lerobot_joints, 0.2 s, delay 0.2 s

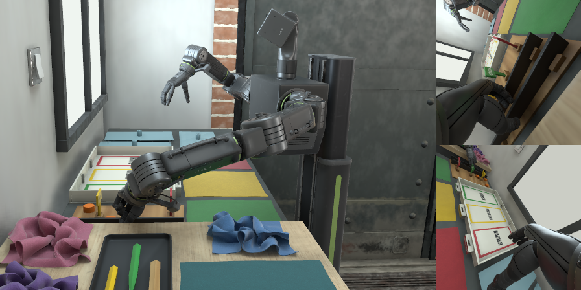R joints 130 99 -97 134 101 -81 13, 353 -320 213, 0 0 -100, 90 44 0, 81, tips 13 -10 103, 18 89 104, 3 90 105, -11 90 102, -24 88 86. L joints 90 51 -108 41 149 -75 -132, 612 410 40, 45 -8 -89, 17 98 0, 27, tips 13 -19 104, 20 -60 105, 5 -59 105, -8 -34 56, -17 -33 50. Torso joints 603. Base. Camera 679 1437 501, -26 -93 -25, -96 26 3
{"right_j1.pos": 130.1, "right_j2.pos": 99.1, "right_j3.pos": -96.9, "right_j4.pos": 134.3, "right_j5.pos": 101.0, "right_j6.pos": -81.0, "right_j7.pos": 13.0, "right_grip.pos": 100, "right_thumb_x.pos": 12.5, "right_thumb_y.pos": -10.4, "right_thumb_z.pos": 103.3, "right_index_x.pos": 17.7, "right_index_y.pos": 89.0, "right_index_z.pos": 104.3, "right_middle_x.pos": 3.3, "right_middle_y.pos": 89.6, "right_middle_z.pos": 105.3, "right_ring_x.pos": -10.5, "right_ring_y.pos": 89.9, "right_ring_z.pos": 102.2, "right_little_x.pos": -23.7, "right_little_y.pos": 87.9, "right_little_z.pos": 85.8, "left_j1.pos": 90.1, "left_j2.pos": 51.2, "left_j3.pos": -107.7, "left_j4.pos": 40.9, "left_j5.pos": 149.4, "left_j6.pos": -75.2, "left_j7.pos": -131.8, "left_grip.pos": 34, "left_thumb_x.pos": 12.7, "left_thumb_y.pos": -19.4, "left_thumb_z.pos": 104.2, "left_index_x.pos": 19.8, "left_index_y.pos": -59.7, "left_index_z.pos": 105.1, "left_middle_x.pos": 5.2, "left_middle_y.pos": -59.2, "left_middle_z.pos": 104.8, "left_ring_x.pos": -8.2, "left_ring_y.pos": -33.8, "left_ring_z.pos": 56.0, "left_little_x.pos": -17.5, "left_little_y.pos": -33.0, "left_little_z.pos": 49.8, "t1.pos": 603.0, "forward.pos": 0.0, "left.pos": 0.0, "turn_left.pos": 0.0}

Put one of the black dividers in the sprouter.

{"right_j1.pos": 130.1, "right_j2.pos": 99.1, "right_j3.pos": -96.9, "right_j4.pos": 134.3, "right_j5.pos": 101.0, "right_j6.pos": -81.0, "right_j7.pos": 13.0, "right_grip.pos": 100, "right_thumb_x.pos": 12.5, "right_thumb_y.pos": -10.3, "right_thumb_z.pos": 103.3, "right_index_x.pos": 17.8, "right_index_y.pos": 89.0, "right_index_z.pos": 104.3, "right_middle_x.pos": 3.3, "right_middle_y.pos": 89.6, "right_middle_z.pos": 105.3, "right_ring_x.pos": -10.6, "right_ring_y.pos": 89.9, "right_ring_z.pos": 102.2, "right_little_x.pos": -23.7, "right_little_y.pos": 87.8, "right_little_z.pos": 85.8, "left_j1.pos": 89.1, "left_j2.pos": 50.9, "left_j3.pos": -107.3, "left_j4.pos": 40.4, "left_j5.pos": 149.5, "left_j6.pos": -74.8, "left_j7.pos": -132.3, "left_grip.pos": 31, "left_thumb_x.pos": 12.7, "left_thumb_y.pos": -21.4, "left_thumb_z.pos": 104.2, "left_index_x.pos": 19.8, "left_index_y.pos": -57.8, "left_index_z.pos": 105.1, "left_middle_x.pos": 5.2, "left_middle_y.pos": -57.2, "left_middle_z.pos": 104.8, "left_ring_x.pos": -8.3, "left_ring_y.pos": -33.8, "left_ring_z.pos": 56.2, "left_little_x.pos": -18.1, "left_little_y.pos": -33.0, "left_little_z.pos": 49.4, "t1.pos": 603.0, "forward.pos": 0.0, "left.pos": 0.0, "turn_left.pos": 0.0}
